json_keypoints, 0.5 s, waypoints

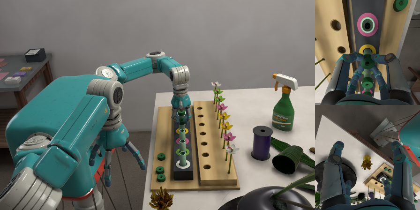R 269 -261 310, 0 0 -100, 0 100 0, 126, tips 0 -73 123, 72 0 123, 0 72 123, -72 0 123. L 361 296 116, 0 0 -100, -59 -81 0, 26, tips 0 20 122, 20 0 122, 0 -19 123, -20 0 122. Base. Camera 562 -931 869, -21 85 -47, 98 20 -7
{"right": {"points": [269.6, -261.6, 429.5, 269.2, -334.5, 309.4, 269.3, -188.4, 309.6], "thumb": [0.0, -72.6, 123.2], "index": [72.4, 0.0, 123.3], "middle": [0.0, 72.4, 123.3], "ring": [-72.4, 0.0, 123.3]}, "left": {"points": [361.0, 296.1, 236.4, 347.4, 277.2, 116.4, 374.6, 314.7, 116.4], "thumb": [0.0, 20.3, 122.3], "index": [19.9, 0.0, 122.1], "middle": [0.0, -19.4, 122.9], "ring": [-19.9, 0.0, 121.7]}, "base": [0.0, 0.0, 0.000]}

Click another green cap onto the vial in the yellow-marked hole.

{"right": {"points": [269.9, -260.9, 429.9, 269.9, -333.9, 309.9, 270.0, -187.8, 310.0]}, "left": {"points": [361.5, 295.9, 247.1, 343.1, 271.2, 127.1, 379.1, 320.5, 127.0], "thumb": [0.0, 27.8, 122.5], "index": [28.3, 0.0, 122.4], "middle": [0.0, -28.9, 123.1], "ring": [-28.2, 0.0, 121.9]}, "base": [0.0, 0.0, 0.001]}
